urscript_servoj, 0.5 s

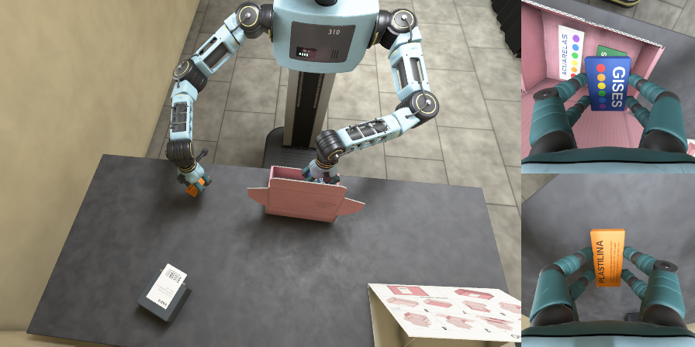R joints 50 49 -46 73 63 -93 -50, 537 -383 851, 0 0 -100, 44 90 0, 35, tips 18 -26 130, 19 26 131, -19 26 131, -19 -26 131. L joints 72 20 -77 84 72 -94 -14, 496 46 893, 0 0 -100, -24 97 0, 50, tips 19 33 131, 19 -34 131, -19 -33 131, -19 33 131. Torso joints 691. Base. Camera 972 -67 1807, -46 -9 -88, -13 99 -3
servoj([0.8716, 0.8547, -0.7979, 1.2822, 1.0934, -1.6240, -0.8807]) # right
rq_move(174) # right
set_thumb([0.018, -0.026, 0.130]) # right
set_index([0.019, 0.026, 0.131]) # right
set_middle([-0.019, 0.026, 0.131]) # right
set_ring([-0.019, -0.026, 0.131]) # right
servoj([1.2507, 0.3410, -1.3490, 1.4664, 1.2542, -1.6472, -0.2485]) # left
rq_move(140) # left
set_thumb([0.019, 0.033, 0.131]) # left
set_index([0.019, -0.034, 0.131]) # left
set_middle([-0.019, -0.033, 0.131]) # left
set_ring([-0.019, 0.033, 0.131]) # left
set_torso([0.691])
set_base([0.000, 0.000, 0.0000])

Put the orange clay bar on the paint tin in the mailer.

rq_move(208) # right
set_thumb([0.018, -0.020, 0.129]) # right
set_index([0.019, 0.015, 0.128]) # right
set_middle([-0.019, 0.016, 0.128]) # right
set_ring([-0.019, -0.015, 0.128]) # right
servoj([1.2305, 0.2871, -1.3935, 1.3822, 1.2282, -1.5798, -0.5186]) # left
rq_move(174) # left
set_thumb([0.019, 0.025, 0.130]) # left
set_index([0.019, -0.022, 0.130]) # left
set_middle([-0.019, -0.021, 0.129]) # left
set_ring([-0.019, 0.022, 0.130]) # left
